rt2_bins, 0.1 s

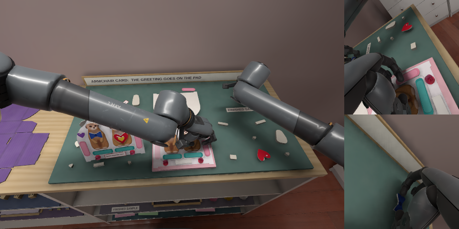R 664 -313 31, -1 -24 -97, 99 -16 3, 17, tips 17 23 108, 26 68 109, 6 45 65, -13 42 58. L 416 -89 40, -3 7 -100, -29 95 7, 12, tips 17 -27 108, 26 -67 110, 6 -44 75, -13 -40 67. Base. Camera 128 -2 555, 63 0 -78, -1 -100 0

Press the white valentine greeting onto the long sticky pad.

0 120 141 131 128 128 144 221 128 128 128 128 128 128 128 127 129 128 128 129 135 140 130 129 129 111 223 128 128 128 128 128 128 128 128 128 128 128 128 128 128 128
